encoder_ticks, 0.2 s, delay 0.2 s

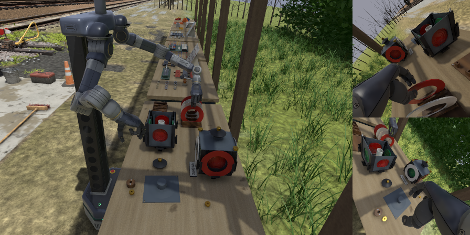R joints 97 49 -39 75 70 -106 -72, 294 -572 302, 0 0 -100, 87 50 0, 58, tips 15 10 124, 24 83 125, 6 83 125, -10 40 66, -21 39 59. L joints 16 67 -91 33 122 -62 -89, 590 61 167, 0 -8 -100, -1 100 -8, 14, tips 15 -32 124, 24 -61 125, 6 -62 125, -10 -40 66, -21 -39 60. Torso joints 819. Base. Camera 480 -1352 841, 0 87 -48, 100 3 5
3153,2609,1605,2901,2844,842,1230,58,15,10,124,24,83,125,6,83,125,-10,40,66,-21,39,59,2228,2807,1016,2422,3441,1341,1032,14,15,-32,124,24,-61,125,6,-62,125,-10,-40,66,-21,-39,60,819,0,0,2048

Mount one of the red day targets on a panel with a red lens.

3154,2609,1605,2902,2844,842,1230,57,15,10,124,24,83,125,6,83,125,-10,40,65,-21,39,59,2211,2793,1027,2389,3441,1341,1008,2,15,-38,124,24,-53,125,6,-55,125,-10,-40,66,-21,-39,60,819,0,0,2048
